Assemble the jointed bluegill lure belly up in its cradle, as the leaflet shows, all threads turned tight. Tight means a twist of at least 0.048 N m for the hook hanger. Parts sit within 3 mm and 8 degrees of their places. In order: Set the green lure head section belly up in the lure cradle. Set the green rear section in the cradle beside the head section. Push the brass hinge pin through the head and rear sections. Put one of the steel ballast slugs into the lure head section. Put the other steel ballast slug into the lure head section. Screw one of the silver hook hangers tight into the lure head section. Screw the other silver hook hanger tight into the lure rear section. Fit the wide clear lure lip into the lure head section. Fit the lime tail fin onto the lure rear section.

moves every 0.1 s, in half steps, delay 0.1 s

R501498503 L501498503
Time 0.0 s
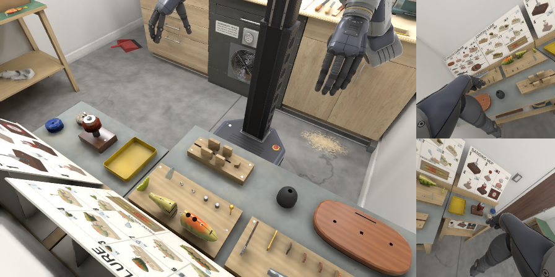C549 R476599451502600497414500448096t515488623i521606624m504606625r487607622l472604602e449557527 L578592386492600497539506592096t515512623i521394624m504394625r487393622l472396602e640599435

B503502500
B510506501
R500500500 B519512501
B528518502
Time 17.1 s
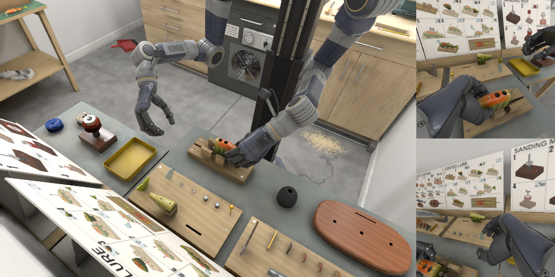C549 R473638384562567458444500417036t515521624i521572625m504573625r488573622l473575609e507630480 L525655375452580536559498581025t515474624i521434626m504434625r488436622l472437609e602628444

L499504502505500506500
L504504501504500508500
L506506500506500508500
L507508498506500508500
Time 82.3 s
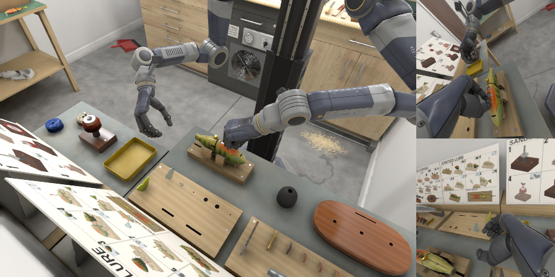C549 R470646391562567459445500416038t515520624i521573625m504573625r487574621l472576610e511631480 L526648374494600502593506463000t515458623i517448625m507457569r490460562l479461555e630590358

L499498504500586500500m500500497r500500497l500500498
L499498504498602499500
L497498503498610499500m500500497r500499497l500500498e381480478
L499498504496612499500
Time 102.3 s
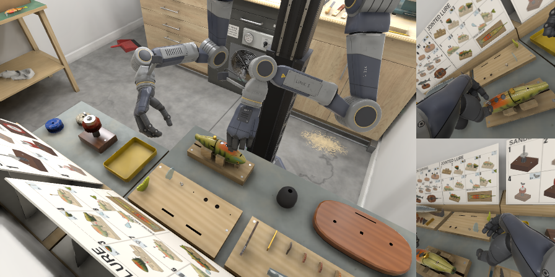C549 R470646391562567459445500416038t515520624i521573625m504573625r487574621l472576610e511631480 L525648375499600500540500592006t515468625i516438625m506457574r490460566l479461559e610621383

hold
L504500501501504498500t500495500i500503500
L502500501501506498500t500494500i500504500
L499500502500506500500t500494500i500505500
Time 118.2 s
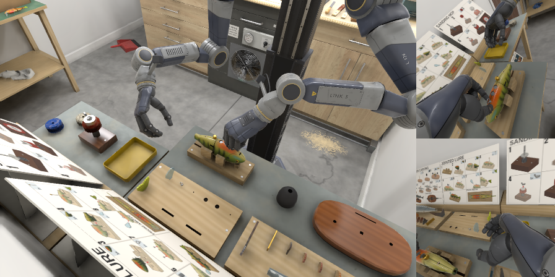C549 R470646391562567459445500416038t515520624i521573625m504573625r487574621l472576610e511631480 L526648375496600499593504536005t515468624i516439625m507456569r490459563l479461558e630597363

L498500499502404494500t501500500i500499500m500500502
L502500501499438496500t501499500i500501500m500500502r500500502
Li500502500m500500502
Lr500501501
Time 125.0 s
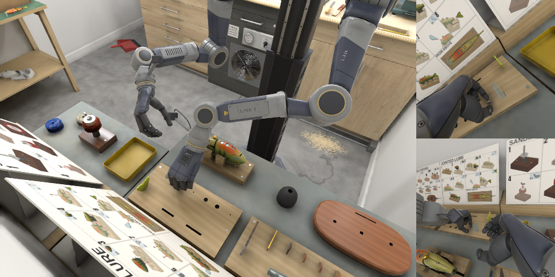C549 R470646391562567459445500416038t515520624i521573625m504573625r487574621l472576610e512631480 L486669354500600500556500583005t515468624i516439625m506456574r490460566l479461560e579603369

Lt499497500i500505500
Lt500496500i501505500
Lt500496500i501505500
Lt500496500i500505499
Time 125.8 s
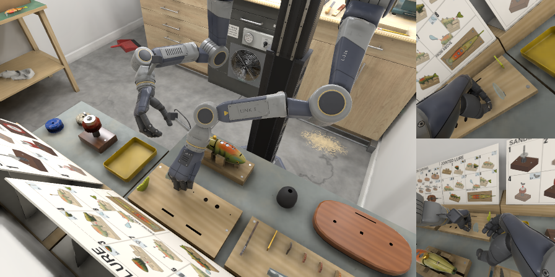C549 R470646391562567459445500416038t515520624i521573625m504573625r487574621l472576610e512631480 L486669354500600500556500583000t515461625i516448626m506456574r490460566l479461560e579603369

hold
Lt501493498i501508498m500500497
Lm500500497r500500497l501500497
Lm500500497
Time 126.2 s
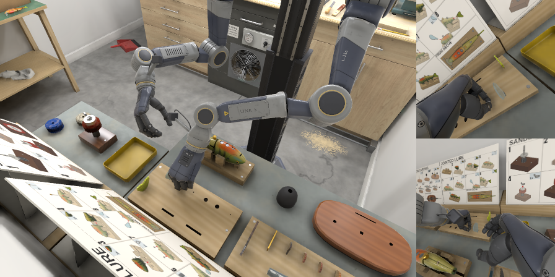C549 R470646391562567459445500416038t515520624i521573625m504573625r487574621l472576610e512631480 L486669354500600500556500583000t515460623i518449625m507456571r491460563l479461557e579603369

Lm500500497r500500497
L504486501m500500497r499499497l500499498
L504462501
L508444515500498500500m500500497
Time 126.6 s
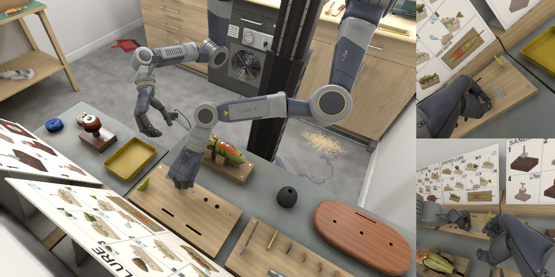C549 R470646391562567459445500416038t515520624i521573625m504573625r487574621l472576610e512631480 L486668354500600500556500583000t515460624i517449625m506456567r491460560l479461554e579603369

L518436537500496500500m500499498r500499499l500499499
L528436559500492500500e509496490
L537444576500490500500e506500495
L542450586500490500500e501506504
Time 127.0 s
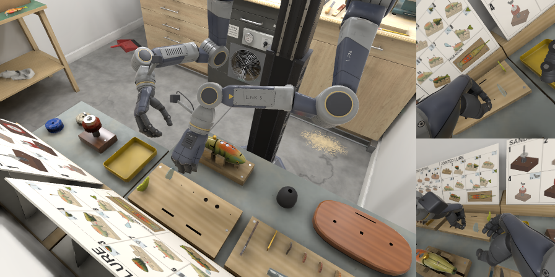C549 R470646391562567459445500416038t515520624i521573625m504573625r487574621l472576610e512631480 L490654363500600500552500585000t515460624i517450625m506455565r490459558l479459553e582602367

L543454591501490498500e495510511
L542464586501492498500e491512514
L544484574501492498500e495514515
L539498558501492498500
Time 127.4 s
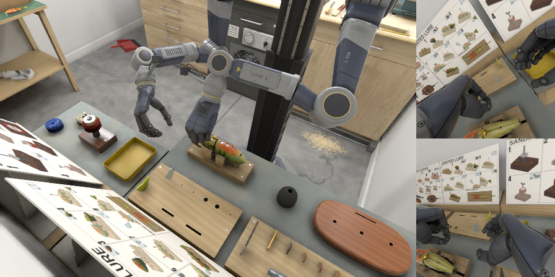C549 R470646391562567459445500416038t515520624i521573625m504573625r487574621l472576610e511631480 L498645380500600500547500588000t515460624i517450625m506455565r490459558l479459553e581604369

L530504539
L517502520500498500500
L508500509
L503500503
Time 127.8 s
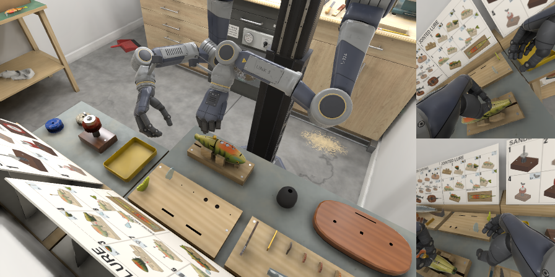C549 R470646391562567459445500416038t515520624i521573625m504573625r487574621l472576610e511631480 L504645388500600500543500590000t515460624i517450625m506455565r490459558l479459553e582607371

hold
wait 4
L500506500
L499512497
L499512497
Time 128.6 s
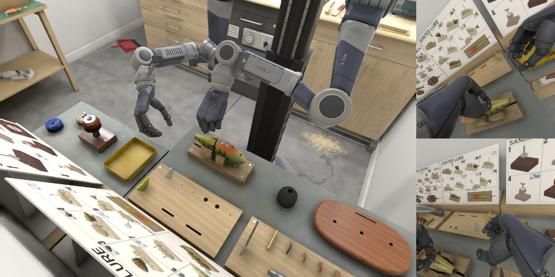C549 R470646391562567459445500416038t515520624i521573625m504573625r487574621l472576610e511631480 L504646389500600500543500590000t515460624i517450625m506455565r490459558l479459553e582607372

L501508498
L502506501
L504506501
hold
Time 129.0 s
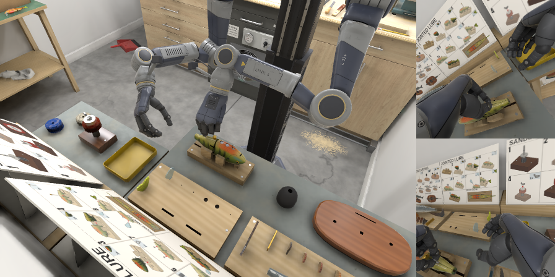C549 R470646391562567459445500416038t515520624i521573625m504573625r487574621l472576610e511631480 L504648388500600500543500590000t515460624i517450625m506455565r490459558l479459553e582608372

hold
hold
L501502503
hold
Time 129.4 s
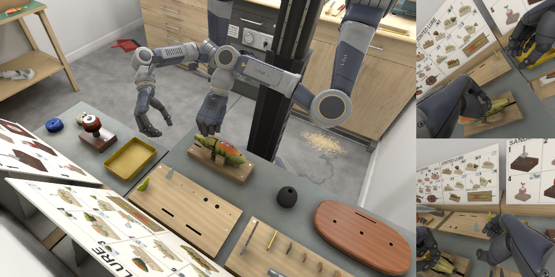C549 R470646391562567459445500416038t515520624i521573625m504573625r487574621l472576610e511631480 L504649388500600500543500590000t515460624i517450625m506455565r490459558l479459553e583608372

L502502501
L502502501500504500500
L502500501503524499500
L502500501503548497500e535484469
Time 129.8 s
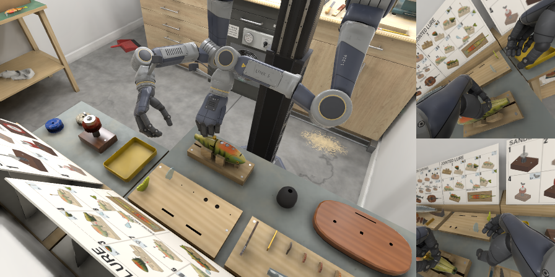C549 R470646391562567459445500416038t515520624i521573625m504573625r487574621l472576610e511631480 L504649388500600500546500589000t515460624i517450625m506455565r490459558l479459553e583608372

L500500500509576490500
L500500500515598484500e546454447
L499500502514606481500
L499500502508604481500
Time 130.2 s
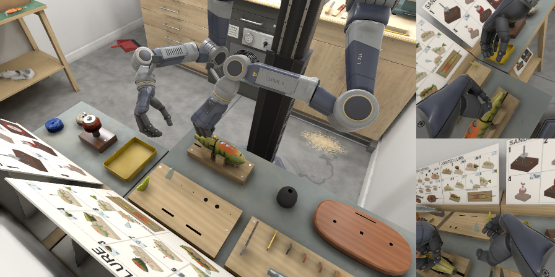C549 R470646391562567459445500416038t515520624i521573625m504573625r487574621l472576610e511631480 L504649388513599504592486537000t516461624i517450625m506455564r490459558l479459553e592599361

L499500504503604484500
L501500504502604488500i501506498r500499499e477452478
L503500505500606492500
L503500505501606498500
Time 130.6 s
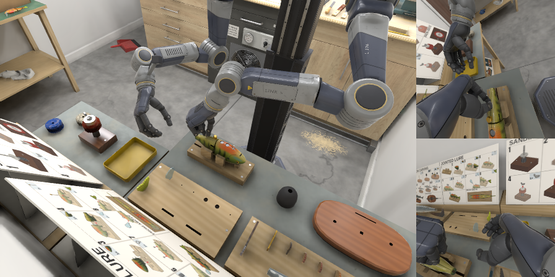C549 R470646391562567459445500416038t515520624i521573625m504573625r487574621l472576610e511631480 L504649389522597492593477471000t516461624i517449625m506455564r490458557l479459553e590591357

L505500506502604501500
L507498504505604504500
L508498502511606505500e457492512
L508500500515608505500e447488517
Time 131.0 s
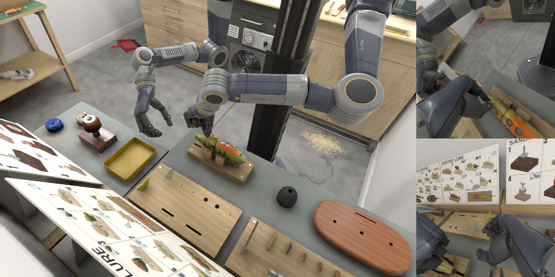C549 R470646391562567459445500416038t515520624i521573625m504573625r487574621l472576610e512631480 L504649389510598482545479413000t516461624i517449625m506455564r490458557l479459552e583588357

L507498498520610502500e431486527
L505498497523610499500
L502498501517582499500
L501498503508538500500
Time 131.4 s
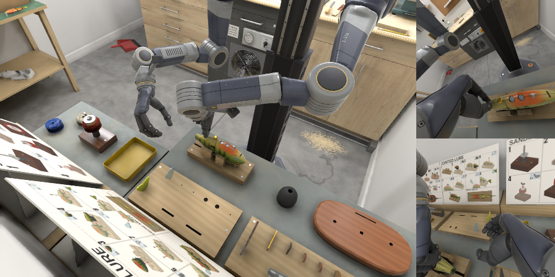C549 R470646391562567459445500416038t515520624i521573625m504573625r487574621l472576610e512631480 L504649389498600495468494405000t516461624i517450625m506455564r490458557l479459552e569585363

hold
hold
hold
hold
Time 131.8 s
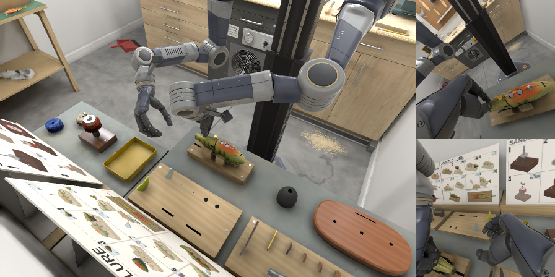C549 R470646391562567459445500416038t515520624i521573625m504573625r487574621l472576610e512631480 L504649389498600497460496408000t516461624i517450625m506455564r490458557l479459552e565584365

hold
L502498501498494499500t500495498i501504498
L502496501496486501500t500498500i500501500
L504496501493472502500t500501500i500499500
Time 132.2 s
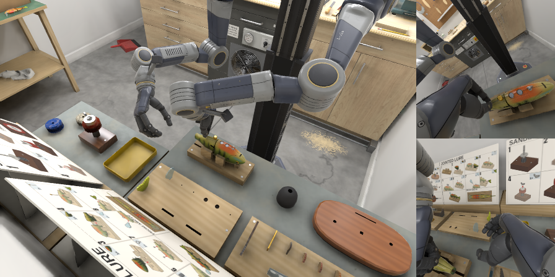C549 R470646391562567459445500416038t515520624i521573625m504573625r487574621l472576610e512631480 L504649389498600496463495407000t516461624i517450625m506455564r490458557l479459552e566584365

L503496503491456503500t500502500i499498500e539504476
L501496503485428502500t500504500i500497500
L499494502481404500500t500505500i499495500
L499494504482394497500t500508500i499489500m500499503r500501502l500500502e560504475
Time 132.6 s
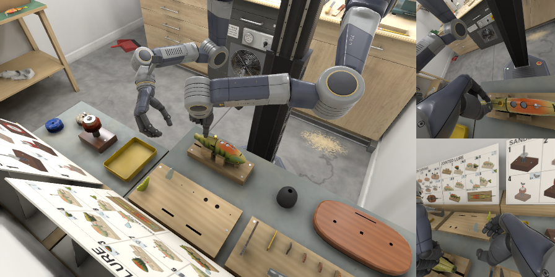C549 R470646391562567459445500416038t515520624i521573625m504573625r487574621l472576610e512631480 L504649389501599486505486401000t516464625i517447625m506455565r490458557l479459552e574586360

L499496504487394496500t500506500i499491500m500501507r500503504l500500503
L498498499493396496500t500502500i499494500r500502506l500501503e536496486
L500498500497396497500t499499500i499499500m500500503l500501502e534518498
L501498498500394500500m500500502r500499503l500500502
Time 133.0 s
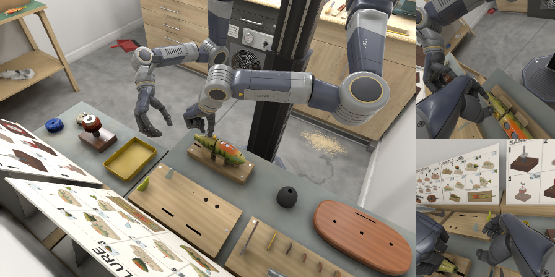C549 R470646391562567459445500416038t515520624i521573625m504573625r487574621l472576610e512631480 L504648389519597486579476443008t515470625i516438625m506456571r490460563l478460556e586587356

L501500496503394505500m500500502r500499503l500500502
L503502497501394509500t500499500r500500502
L507502498498394512500m500500502r500500502l500500501
L506502500495394517500l500500501
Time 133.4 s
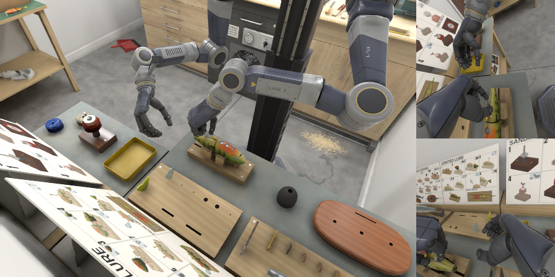C549 R470646391562567459445500416038t515520624i521573625m504573625r487574621l472576610e512631480 L504648389519598501598481507006t515468625i515438625m506456573r490460565l478460558e592593358

L506504500490392520500
L506504502486390517500l501501502
L505504504486388512500e434542559
L505504504489416507500l501501501
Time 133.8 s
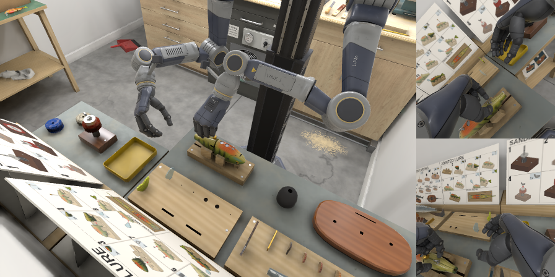C549 R470646391562567459445500416038t515520624i521573625m504573625r487574621l472576610e512631480 L504649389502600504563496577006t515468625i515438625m507456574r490459566l478460559e590606367

L503502503493462502500
hold
hold
hold
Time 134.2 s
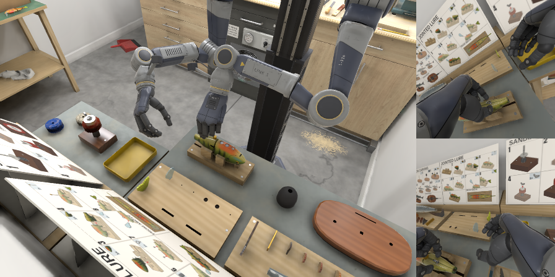C549 R470646391562567459445500416038t515520624i521573625m504573625r487574621l472576610e511631480 L504649389500600500540500592006t515468625i515438625m507456574r490460566l479461560e582609373

hold
L501498503500502500500t500494500i500505500
L501498503500504500500
L502500501500506500500t500494500i501505500
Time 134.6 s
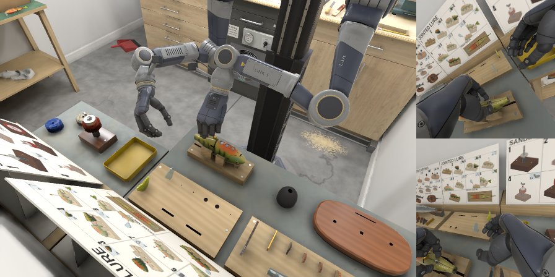C549 R470646391562567459445500416038t515520624i521573625m504573625r487574621l472576610e511631480 L504649389500600500541500591003t515466625i516440626m507456574r490460566l479461560e582609373

L504500499500510500500t500494500i501505500
L504500501500518500500t500495500i501505500
L502498501503530499500t500495500i500505500
L500498500509562492500t500496499i500503499e541476462
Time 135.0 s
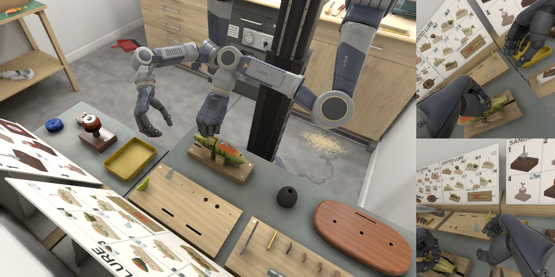C549 R470646391562567459445500416038t515520624i521573625m504573625r487574621l472576610e511631480 L504649389500600500551500586000t515460625i516445626m507456574r490460566l479461560e584609372

L498500499513594485500t501492497i501507497m500501499r500500498l500500499
L498500499514608481500t501488495i502512495m500500497r500500497l500500497e538446445
L498500499512608481500t501486495i502509496
L497498503507606483500i501507496m500500497r500500497l501500497
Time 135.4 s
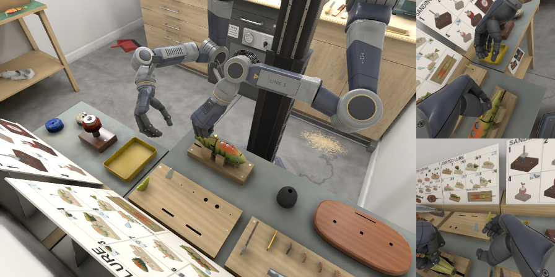C549 R470646391562567459445500416038t515520624i521573625m504573625r487574621l472576610e511631480 L504649389514599504593485534000t515460625i517450625m507456572r490460564l479461558e592601362

L498498506502604488500t501486495i501505497m500500497r500500497l501499498
L500498506500604492500m500500497l501499498
L502498507499604496500i501509496m500500497r500500497l500500498e469468491
L503498505502602501500
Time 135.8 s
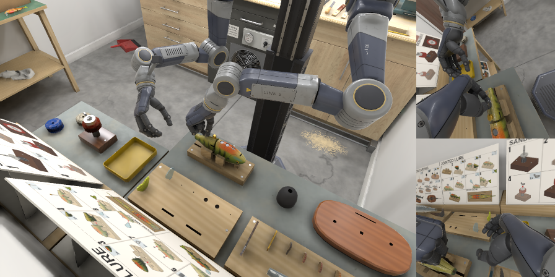C549 R470646391562567459445500416038t515520624i521573625m504573625r487574621l472576610e512631480 L504649389521597490588476459000t515458624i516447625m507456568r491460561l479460555e589591357

L505498504503602503500t501489496i502510496m500500497r499500497l500500498
L506498502507604504500
L506498500513606506500e454492515
L506498500518608503500m500500497r500499498l500499498
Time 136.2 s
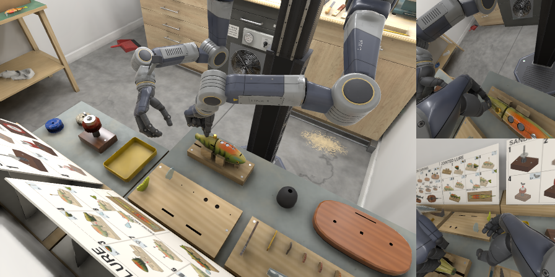C549 R470646391562567459445500416038t515520624i521573625m504573625r487574621l472576610e511631480 L504649389507598482534481408000t515458624i517447625m507456565r490460558l479460553e582588358

L505500497521612500500
L503500499521600498500e416478541
L502498501513556498500
Lm500499500r500498500l500499500
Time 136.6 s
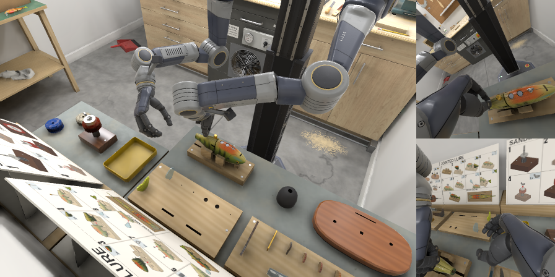C549 R470646391562567459445500416038t515520624i521573625m504573625r487574621l472576610e512631480 L504649389498600497461496408000t515457624i517448625m507456563r490459556l478459551e565584365

L504498501500502500500
hold
hold
hold
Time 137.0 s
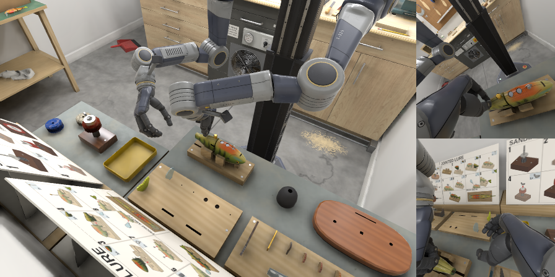C549 R470646391562567459445500416038t515520624i521573625m504573625r487574621l472576610e512631480 L504649389498600497460497408000t515457624i517448625m507455563r490457556l478458551e565584365

L502498501497494501500t501493498i501506498
L502496501496486501500t500498500i500501500
L504496501493474502500t500501500i500499500
L503498503491456503500t500502500i500498500
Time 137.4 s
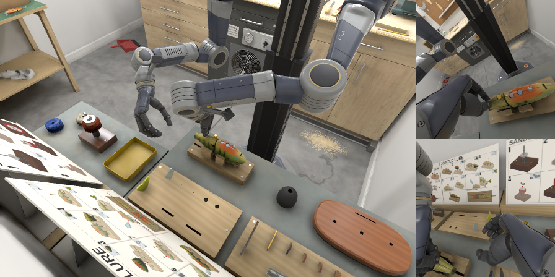C549 R470646391562567459445500416038t515520624i521573625m504573625r487574621l472576610e512631480 L504649389498600494467494406000t515458625i517446625m507455563r490457556l478458551e566584364

L503496503485428502500t500503499i499497499e557510472
L501494504481404500500t500507500i499494500m500500501r500500501l500500501
L499496504482394497500t501509500i499492500m500502504r500501502l501502503
L497496501487394496500t501509499i499491500m500501503r500502506l500501503e546500481
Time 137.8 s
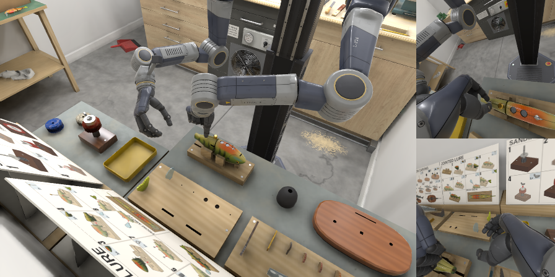C549 R470646391562567459445500416038t515520624i521573625m504573625r487574621l472576610e512631480 L504648389505598483525482405000t515464624i516442625m507455564r490457557l478458552e578587359

L498496499493394496500t500504500i499497501m500501507r500501504l501502505
L498498499497396497500m500500504l500501503e534520498
L501500498500396500500t500499500i500502500r500500502l500500503
L503500497501394504500m500500502l500500502e532538512
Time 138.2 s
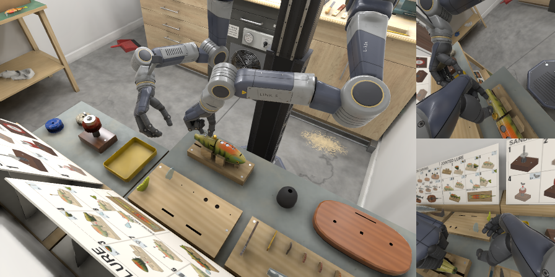C549 R470646391562567459445500416038t515520624i521573625m504573625r487574621l472576610e512631480 L504648389521597488584476451008t515470624i515437626m507457570r490459562l478460556e587589356

L505500497501394511500t500499500r500500502
L505500497500394515500m499500502r500500502
L506502500495392517500m499500502l500500501
L506504502490390518500m500500502r500500502e486554544
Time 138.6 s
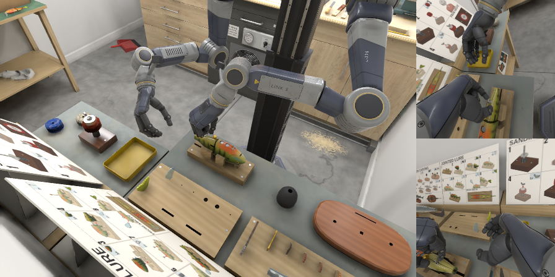C549 R470646391562567459445500416038t515520624i521573625m504573625r487574621l472576610e511631480 L504648388515599504595485526006t515468624i516438625m506457572r490459564l478460558e593598360

L506504502486390517500m500500502r500501501
L506504502486390512500r500501501e434536557
L505504504489418507500l501501501
L503502503493462502500
